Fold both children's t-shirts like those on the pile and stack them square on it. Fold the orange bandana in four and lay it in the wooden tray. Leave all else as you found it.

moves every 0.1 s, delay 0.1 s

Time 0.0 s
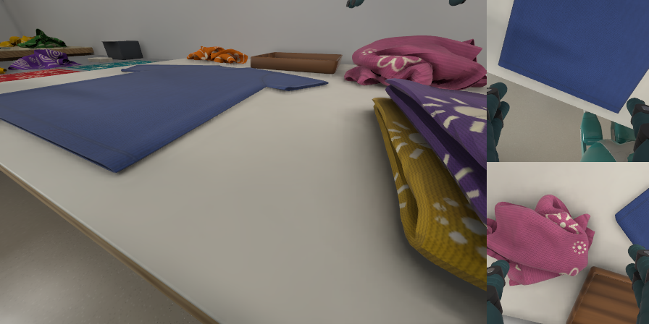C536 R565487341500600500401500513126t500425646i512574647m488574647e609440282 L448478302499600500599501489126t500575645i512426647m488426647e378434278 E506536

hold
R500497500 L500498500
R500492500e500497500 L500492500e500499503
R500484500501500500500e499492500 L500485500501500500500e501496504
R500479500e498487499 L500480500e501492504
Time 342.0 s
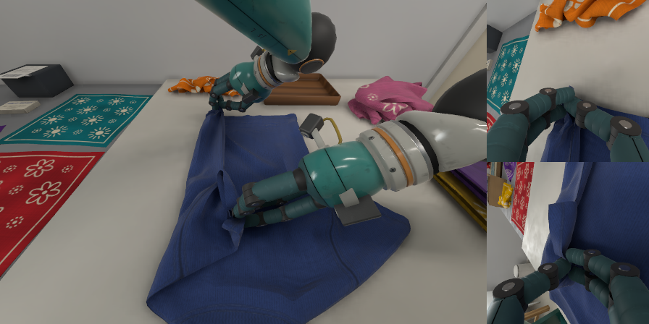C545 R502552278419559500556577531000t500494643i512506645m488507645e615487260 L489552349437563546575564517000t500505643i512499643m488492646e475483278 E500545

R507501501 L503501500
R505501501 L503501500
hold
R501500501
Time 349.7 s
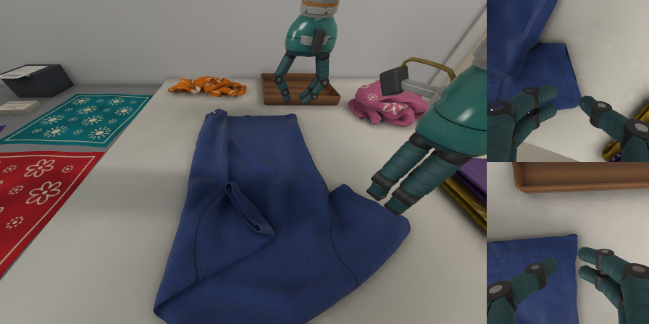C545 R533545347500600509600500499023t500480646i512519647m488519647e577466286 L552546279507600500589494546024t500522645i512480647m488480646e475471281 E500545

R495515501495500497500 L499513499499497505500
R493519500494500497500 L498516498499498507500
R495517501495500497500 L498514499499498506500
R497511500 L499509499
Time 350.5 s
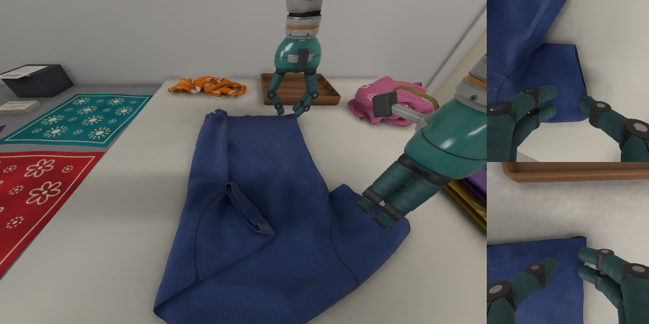C545 R530553347504600500600496500023t500480646i512519647m488519647e565473287 L551553278497600498587503549024t500521645i512480647m488480646e480475277 E500545

R500506500 L500506500
R500509500 L500508500
R501510500 L500508500
R500509500 L500508500
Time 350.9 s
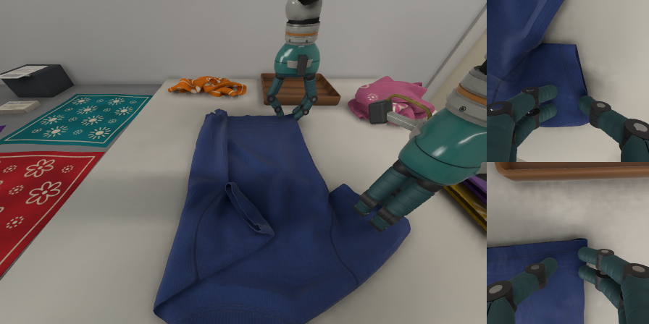C545 R530556347504600500600496499023t500480646i512519647m488519647e565474286 L551556278497600498587503549024t500521645i512480647m488480646e480476277 E500545

R500507500 L500506501
L500504501
Lt500501500
Lt500502501
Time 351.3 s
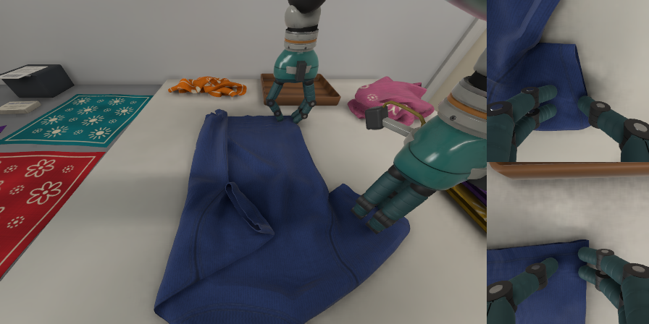C545 R530558348504600501600496500022t500481645i512519647m488519647e564476286 L551557279498600499587503549023t500520645i512480647m488480646e481477277 E500545

L499503500
Ri500499500m500499500 Li500501500
Rt500502499i500497499m500497499 Lt500498499i500503499m500502499
R500503500t500508498i500493498m500493498 L499503500t500492497i500508498m500507498
Rt500513495i500489496m500489496 L498503500t500486495i500512496m500511497
R500502500t500514495i500489496m500489496 L498503500t500487496m500511497
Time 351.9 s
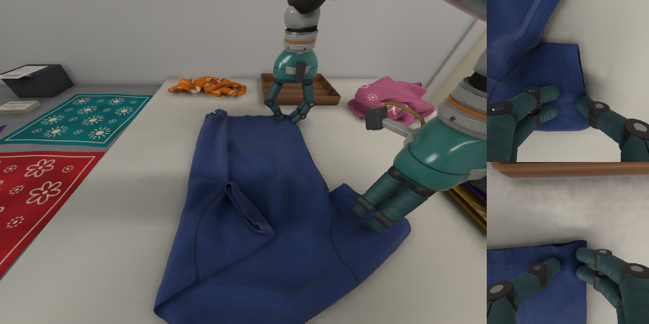C545 R530558347504600501600496500013t500485644i512515645m488515646e564476286 L551557278498600498587503549015t500516643i512484645m488483645e480477277 E500545

Rt500510496i500491497m500491497 L499502500t500490497i500508498m500509498
R499500500t500506498i500494499 L499501499t500494498i500506498m500507498
Rt500505498m500495499 Lt500495499i500505499
R499500500t500506498i500495499m500495499 L499500500m500504499
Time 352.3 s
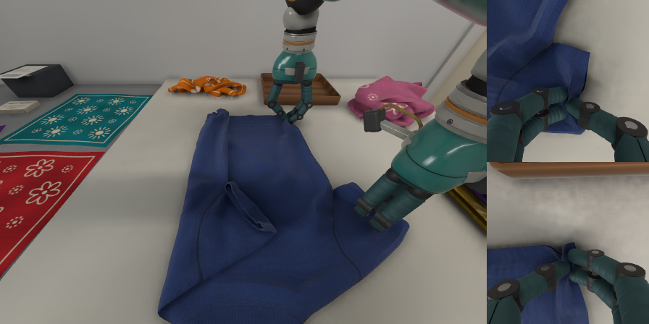C545 R530559347504600500600496500000t500493641i512508643m488508643e563476286 L550558278497600498587503549000t500506641i512492643m488492643e480478277 E500545

R499500500m500494499 L498501500t500495498i500505499m500505499
R498500500t500507498i500495498 L498501499t500494498i500506499
Ri500494498m500493498 Lm500506499
R499501500t500508497 Lt500493497i500506498m500506498
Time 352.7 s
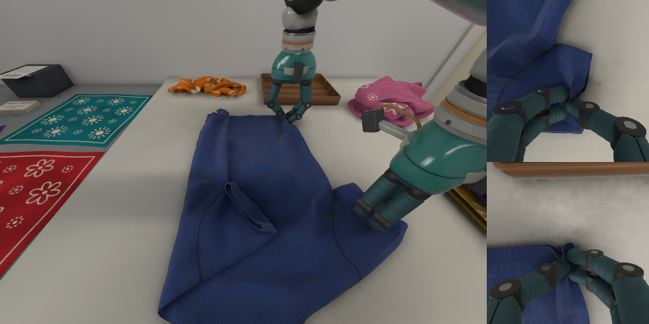C545 R529558347504600500600496500000t500494642i512507644m488508644e563476286 L550558278497600498587503549000t500506641i512493644m488493644e480477277 E500545

R499501500i500493498m500492497 L499502499t500492497i500507498
R499501500t500508496 L498502499m500506498
R498501500
Rt500509496i500493497 Lt500491496i500507497m500507497
L499502499
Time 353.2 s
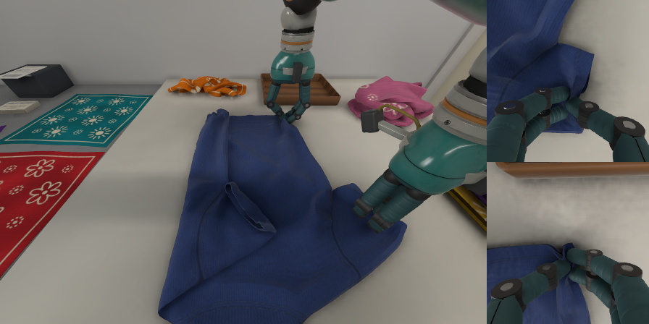C545 R529559347504600500600496500000t500494642i512507644m488508645e562477286 L549558278498600499587503549000t500506642i512494645m488493644e479477277 E500545

hold
Ri500492497
Rm500491497 L499502500
hold
R499500500 L499500499
R499497500 L498497499
R499494501 L497493499
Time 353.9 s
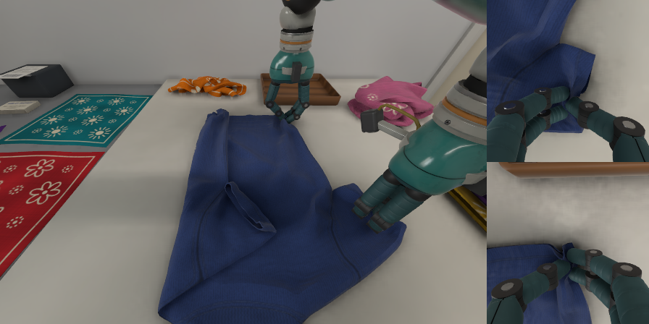C545 R528558347504600500600496500000t500494643i512507645m488507645e562476286 L549557277497600498587503549000t500506642i512494645m488493644e479477278 E500545

R499491501t500510496 L497489500
R499491500i500492497 L498489499
R499492500m500491496 L499491499
Rt500510495i500491496m500490496 L499495499
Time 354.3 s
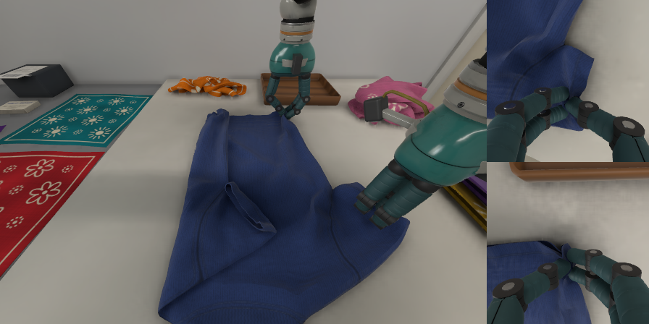C545 R528555348504600501600496500000t500494643i512507645m488508645e563474287 L548553277497600499587503549000t500506642i512494645m488493644e477475279 E500545

R500499500 L499498500
hold
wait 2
R500500500 L500500500
R500499500 L500499500
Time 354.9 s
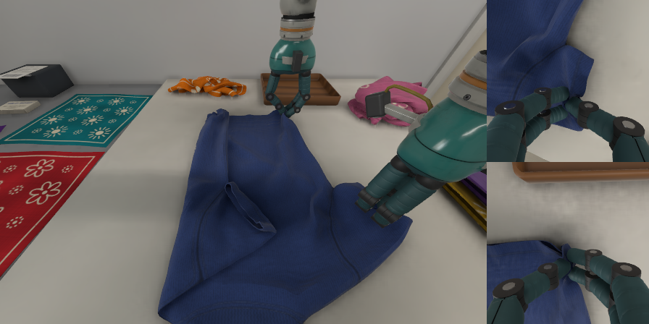C545 R528554348504600500600496500000t500494643i512507645m488507645e563474287 L548552277497600499587503549000t500506642i512494645m488493644e477474279 E500545

L500498500500501499500
R500499499501500499500 L499498500
L499498500500501499500
R499500500501500499500 L499497499500501498500
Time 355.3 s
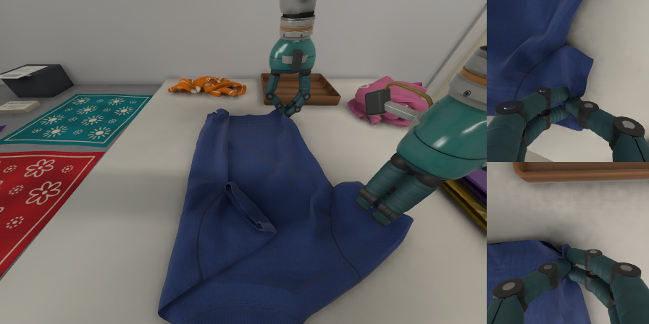C545 R528553347505600501600495499000t500494643i512507645m488507645e563473287 L547551277498600499587502549000t500506642i512494645m488493644e476473280 E500545

hold
R499499500501500499500 L499498500500501499500
R500498500 L499497500500501498500
R500498500501500500500 L499497500500501498500
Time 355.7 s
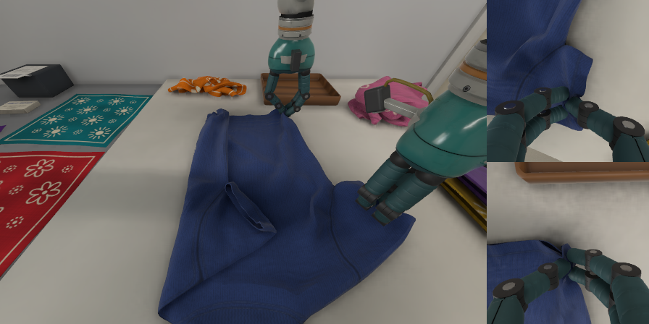C545 R527553347506600503600494499000t500494643i512507645m488507646e563473287 L547550277501600499588500547000t500506642i512494645m488493644e474473281 E500545

R500499500501500500500 L499497500500501499500
R500499500501500499500 L498497500500501499500
R499499500502500499500 L498497500500501498500
R499499500502500499500 L498497500500502498500
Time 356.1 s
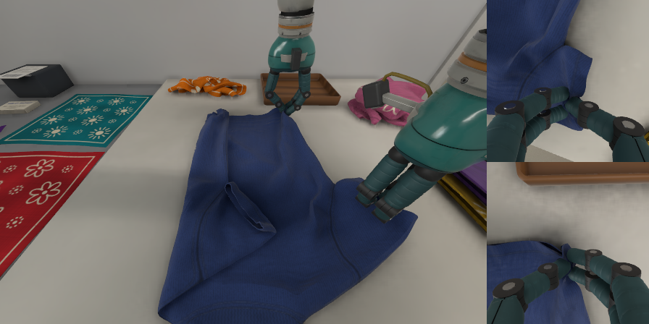C545 R527552348507600504600493499000t500494643i512507645m488507646e564472287 L546549277503600499589498546000t500506642i512494645m488493644e472472282 E500545

R499499500501500499500 L498496499500502498500
R499499500501500499500 L498496500501501498500
R499499499501500499500 L497496500501501498500
R500498499501500499500 L497497500500501498500
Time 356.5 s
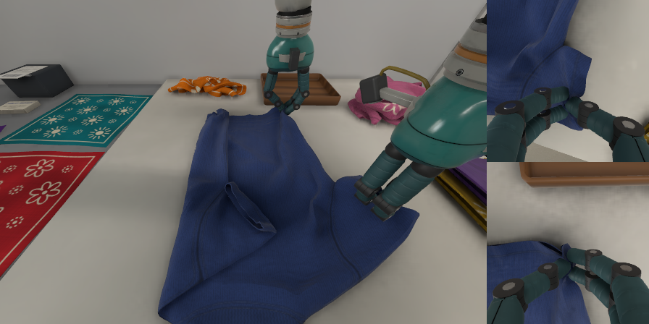C545 R527552348509599507600491499000t500494643i512507645m488507646e564471287 L545547277506600500590494544000t500506642i512494645m488493644e469471283 E500545

R500498500501500499500 L497497500500502498500
R499499500502500499500 L497497500500502498500
R499499500 L497496500500501498500
R499499500501500499500 L497497500500501498500
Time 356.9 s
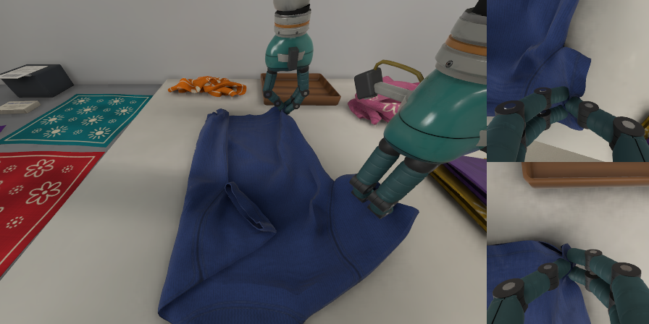C545 R526551347510599509599490499000t500494643i512507645m488507646e565470287 L544545277510600500591491542000t500506642i512494645m488493644e466470284 E500545

R499499500501500499500 L497497500500501498500
R499499500501500499500 L497497500500501498500
R499498500501500499500 L497498499500501498500
R499499500501500499500 L497498500500501499500
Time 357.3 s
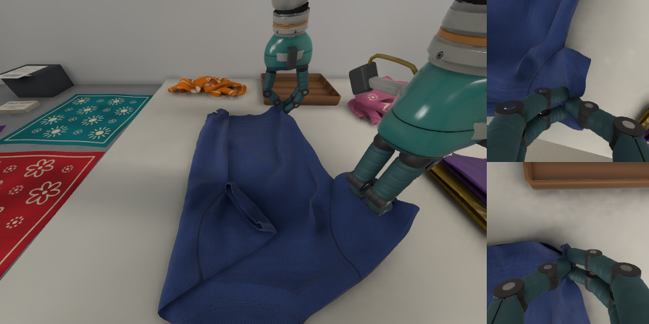C545 R526550348512599511599488499000t500494643i512507645m488507646e565469287 L543544277513599500591488540000t500506642i512494645m488493644e462469285 E500545

R499499500501500499500 L498498500500501499500
L498498500500502498500
R500499500501500500500 L498498500
L498498500500501499500
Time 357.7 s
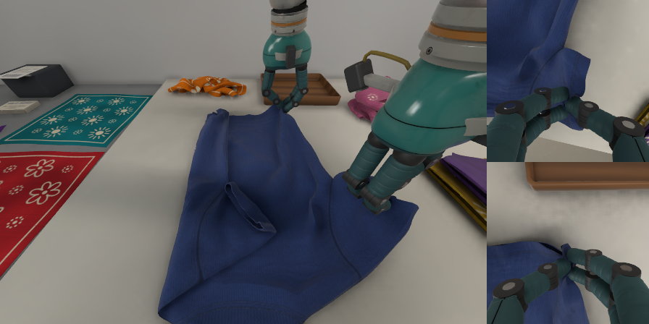C545 R526550348513599512599487498000t500494643i512507645m488507646e564468287 L542543277515599500591486538000t500506642i512494645m488493644e461469286 E500545

R499499500501500499500 L498498500
R499500500501500499500 L498499500500501499500
R499500500 L498499500
R499500500501500500500 L498499500501500499500
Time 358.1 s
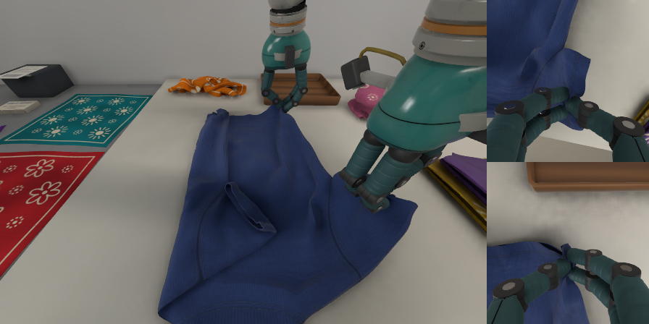C545 R526550348514598513599486498000t500494643i512507645m488507646e564468287 L541542277516599500592485537000t500506642i512494645m488493644e459469286 E500545

hold
hold
hold
R499498500501500498500 L495496500500502498500
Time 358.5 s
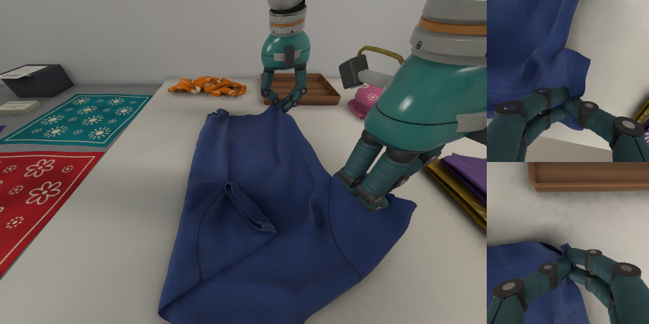C545 R525550348514598514599486498000t500494643i512507645m488507646e565468287 L541542277517599500591484537000t500506642i512494645m488493644e458468287 E500545

R498496500502500497500 L491493500501505496500
R496496500502500496500 L489493500501505495500
R496497500502500496500 L488493499501505495500
R497497500503500496500 L487493499502506495500
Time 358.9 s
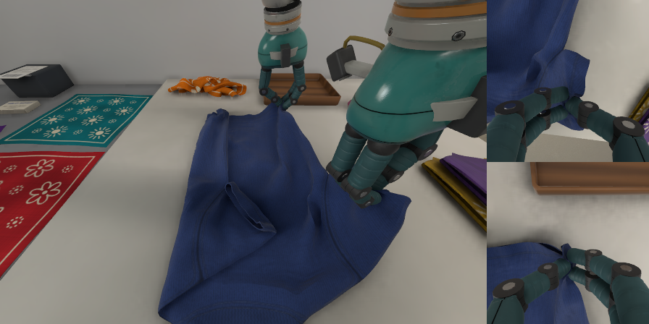C545 R524548348518597516598482498000t500494643i512507645m488507646e563467287 L537539277523597501592478531000t500506642i512494645m488493644e452468288 E500545

R497497499503500495500 L487493500502506495500
R495497499503500495500 L485494500502507494500
R494497500503500495500 L483495500502507493500
R494498500503500494500 L482496500502508493500
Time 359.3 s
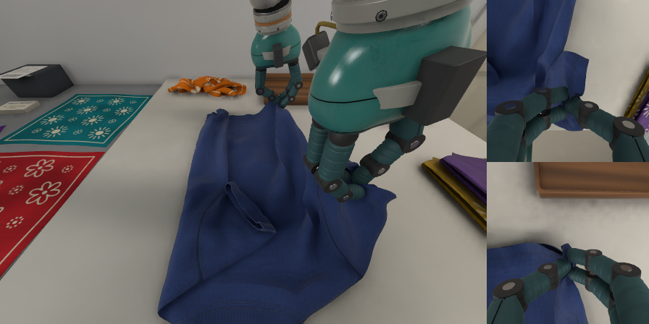C545 R523547348525595521597475497000t500494643i512507645m488507646e559465287 L531536277532595501593469521000t500506642i512494645m488493644e441467288 E500545

R494498500503501494500 L481497500502509493500
R494499500504501493500 L480499500503509492500
R493500500505500492500 L479501500504508491500
R492502500505500492500 L477503500504508490500
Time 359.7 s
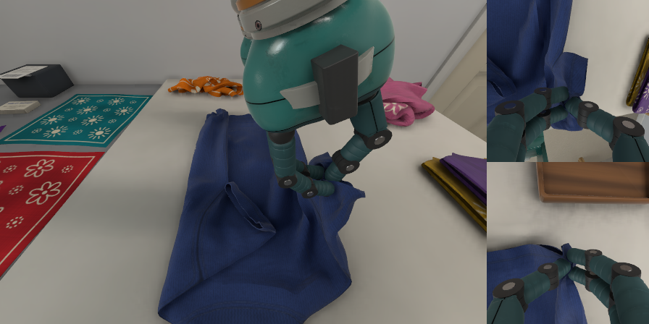C545 R520546348536589526593464494000t500494643i512507645m488507646e551465287 L521535277545589501589455506000t500506642i512494645m488493644e422469286 E500545

R491502500506500492500 L476505500505508489500
R491503500506500492500 L476508500505508489500e458509483
R491503500506500492500 L476509500505508489500e460507481
R492504500506500492500 L477510500505508489500e463507480
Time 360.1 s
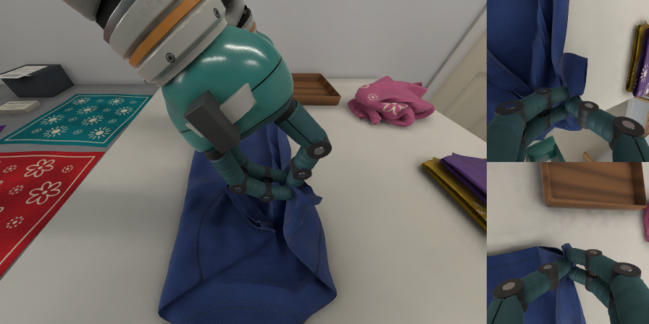C545 R516547348547582534588454490000t500494643i512507645m488507646e541468285 L511538278560580501580441491000t500506642i512494645m488493644e404473279 E500545

R492504500505500492500 L478511500505507489500i500508497e468506480
R492505501505500493500 L481510500505506490500
R493504500505500494500 L483510500504505492500
R495505500504500495500 L485511500503503494500
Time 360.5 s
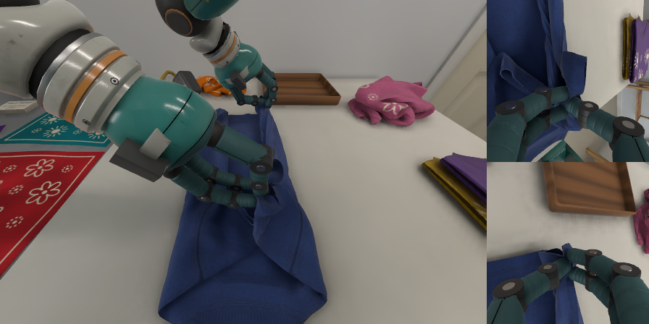C545 R513549348555573540582445486000t500494643i512507645m488507646e532473282 L503542278571570500569430480000t500506642i512494645m488493644e392475271 E500545

R495505500503500495500 L486510501504502494500
R495505500503500495500 L487511501503503495500
R495505500503500496500 L489511501503503495500m500507497
R497505500503500496500 L491510500503502495500
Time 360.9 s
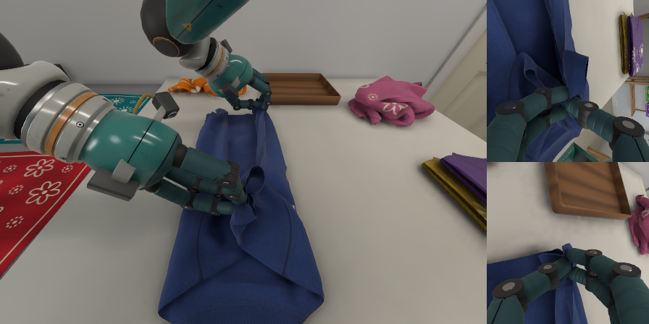C545 R511551349560567543578440484000t500494643i512507645m488507646e526478279 L498547278577564500562426473000t500506642i512494645m488493644e387475267 E500545

R497505500503500496500 L491510500502502496500e496500496
R496504500502500497500 L492509501502502497500e495506494
R497504500502500497500 L493509501503502497500e493511491
R498503500 L495506501502501498500e495508494
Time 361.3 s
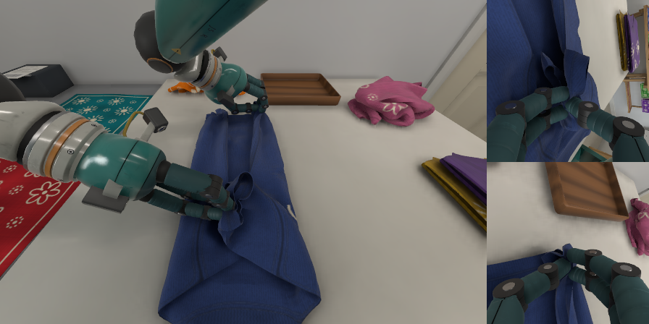C545 R510552349563563545575437482000t500494643i512507645m488507646e521483275 L495550278580560499557424470000t500506642i512494645m488493644e385476266 E500545

Le498502498
hold
hold
hold
